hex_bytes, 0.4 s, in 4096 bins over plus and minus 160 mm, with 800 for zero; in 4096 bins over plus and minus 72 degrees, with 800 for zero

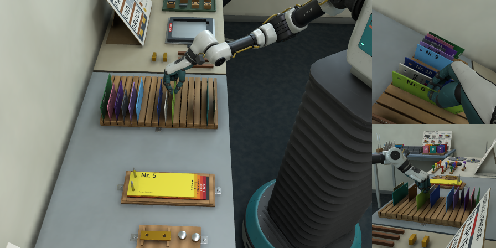R -48 957 1053, -7 96 -25, -100 -7 4, 0, tips 15 40 124, 23 53 125, 6 53 125, -10 40 63, -21 39 56. Base. Camera 1853, 0 74 68, 100 0 0

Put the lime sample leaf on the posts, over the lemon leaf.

91B8275EC815801807FFB8008008007FC7E97F58087F37FE8027FE7DA7FE8017E0800800800
